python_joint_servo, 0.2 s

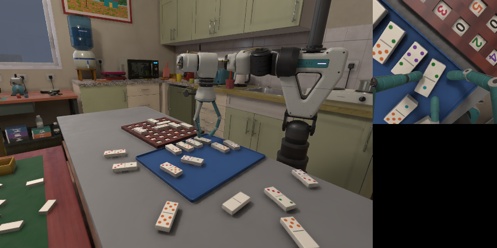R joints 75 88 -71 128 -92 90 44, 346 -342 44, 0 -1 -100, -100 7 0, 48, tips 0 -30 199, 26 15 199, -26 15 199. Torso joints 278. Base. Camera 1035 12 330, -80 -52 -30, -55 84 2
arm.servo_j([1.312, 1.540, -1.230, 2.230, -1.601, 1.577, 0.760])
arm.gripper.move(0.048)
arm.move_thumb(0.000, -0.030, 0.199)
arm.move_index(0.026, 0.015, 0.199)
arm.move_middle(-0.026, 0.015, 0.199)
torso.move(0.278)
base.move(0.000, 0.000, 0.000)

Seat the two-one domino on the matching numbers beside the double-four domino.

arm.servo_j([1.306, 1.537, -1.235, 2.230, -1.608, 1.566, 0.760])
arm.move_thumb(0.000, -0.031, 0.199)
